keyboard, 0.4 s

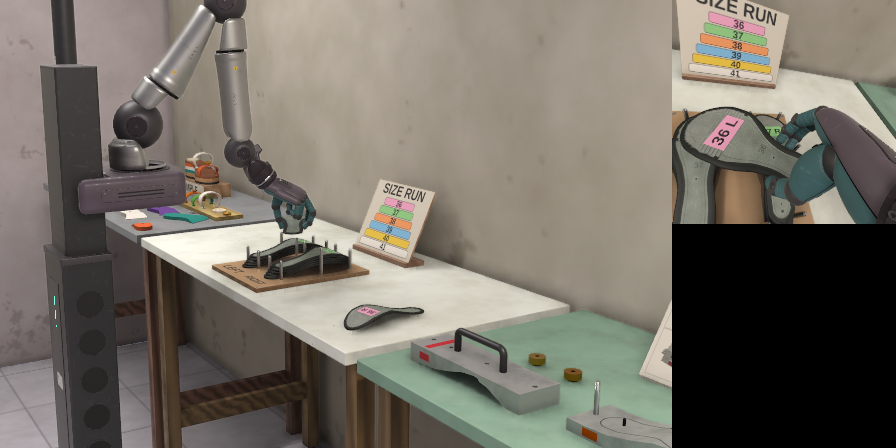R -108 465 2212, 5 96 26, 100 -5 0, 42, tips 15 17 124, 24 75 125, 7 74 125, -10 43 55, -22 42 51. Base. Camera 601, 0 21 98, 100 0 0

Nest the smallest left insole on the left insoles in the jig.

> a13 f1 w26 e17 x15 thumb 1 0 1
